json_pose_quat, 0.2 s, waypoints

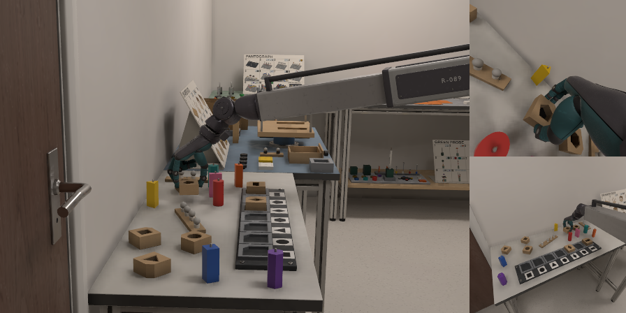R 863 -326 53, 0 -1 -100, 100 1 0, 49, tips 15 14 122, 24 78 123, 6 78 123, -8 29 70, -16 30 61. Base. Camera 933 1362 504, -12 -97 -22, -99 12 2
{"arm": {"position": [0.863, -0.326, 0.053], "rotation": [0.002, 0.704, 0.710, -0.002], "gripper": 0.049, "thumb": [0.015, 0.014, 0.122], "index": [0.024, 0.078, 0.123], "middle": [0.006, 0.078, 0.123], "ring": [-0.008, 0.029, 0.070], "little": [-0.016, 0.030, 0.061]}, "base": [0.000, 0.000, 0.000]}

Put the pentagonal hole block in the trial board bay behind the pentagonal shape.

{"arm": {"position": [0.851, -0.321, 0.104], "rotation": [0.002, 0.707, 0.707, -0.002], "gripper": 0.034, "thumb": [0.016, 0.033, 0.118], "index": [0.023, 0.067, 0.122], "middle": [0.006, 0.068, 0.121], "ring": [-0.008, 0.028, 0.066], "little": [-0.016, 0.030, 0.060]}}
